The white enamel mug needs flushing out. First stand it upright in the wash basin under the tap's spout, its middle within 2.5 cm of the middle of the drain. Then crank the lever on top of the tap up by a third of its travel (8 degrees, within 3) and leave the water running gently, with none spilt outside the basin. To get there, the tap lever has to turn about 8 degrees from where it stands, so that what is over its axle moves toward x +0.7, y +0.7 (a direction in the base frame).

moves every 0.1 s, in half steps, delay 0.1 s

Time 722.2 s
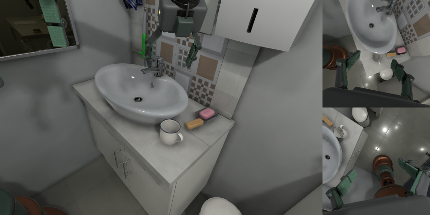C536 R457523309500600500498500400138e429469227 L511544369493591542599500516108e435484374

hold
R499502499 L497502500
R500510500e503516500 L499510501e500510503
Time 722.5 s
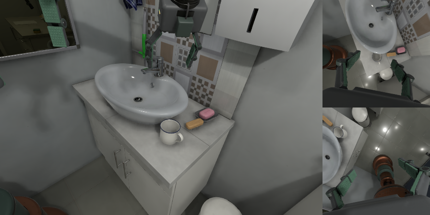C536 R457523309500600500498500400138e429469227 L511544369493591542599500515108e435484375

R500522500e503532500 L499524501e500520506
R500538500e506552500 L500538500e502536504
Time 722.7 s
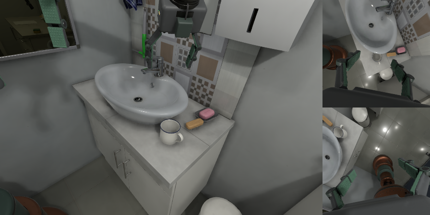C536 R457524309500600500498500400138e429471227 L511545369493591542599500515108e435485375

R500552500e507564501 L500552500e503546506
R500566500e508572500 L500564500e504556507
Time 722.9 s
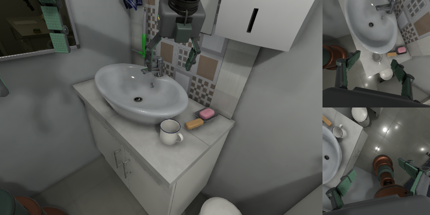C536 R457528309500600500498500400138e430476227 L511549369493591542599500515108e435489375

R500570500e508576497 L500570500e504560507
R499570501e508574497 L499572499e504562507
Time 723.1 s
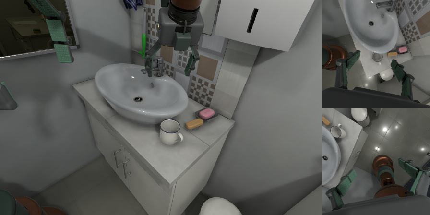C536 R457533309500600500498500400138e431481227 L511554370493590542599500516108e435493376

R500566500e508570500 L499566499e505562510
R499562499e508568500 L499562499e506560511
